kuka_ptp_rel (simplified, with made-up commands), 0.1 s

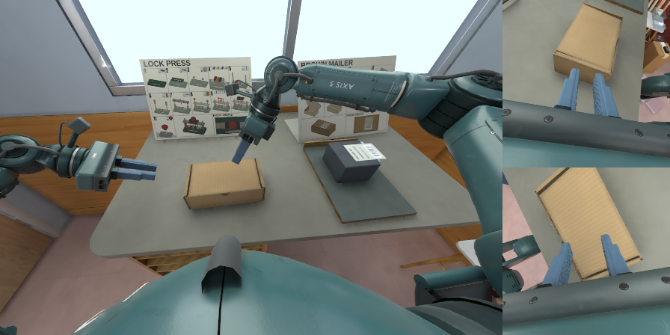R joints 95 33 -89 98 -70 70 -8, 448 -18 139, -6 46 -89, 94 -26 -20, 41. L joints 33 71 -34 111 -54 60 -61, 425 208 124, 15 -86 -50, -98 -18 0, 20. Torso joints 345. Base. Head -7 46. Camera 109 -10 434, 69 -8 -72, -12 -99 0

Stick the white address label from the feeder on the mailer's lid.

R: PTP_REL {A1 -1.59, A2 4.97, A3 1.31, A4 1.36, A5 3.20, A6 -1.56, A7 2.92}
R: GRIP(38.9)
L: PTP_REL {A1 -0.04, A2 0.03, A3 0.02, A4 0.00, A5 0.04, A6 -0.01, A7 -0.05}
